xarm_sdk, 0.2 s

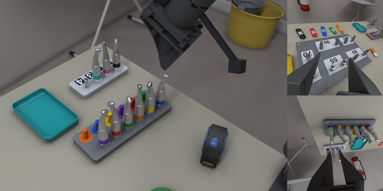R 360 -270 144, 49 13 -86, -17 98 5, 21. L 300 376 134, 73 -53 -43, -58 -82 4, 75. Camera 79 142 528, 46 -56 -69, -75 -66 2
right.set_servo_cartesian([359.9, -269.9, 143.9, 176.5, 30.2, -171.8])
right.set_gripper_position(243)
left.set_servo_cartesian([299.7, 376.1, 133.6, 174.7, -64.5, -30.5])
left.set_gripper_position(850)

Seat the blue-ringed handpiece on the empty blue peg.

right.set_servo_cartesian([361.0, -271.2, 136.6, 178.1, 30.6, -168.8])
right.set_gripper_position(245)
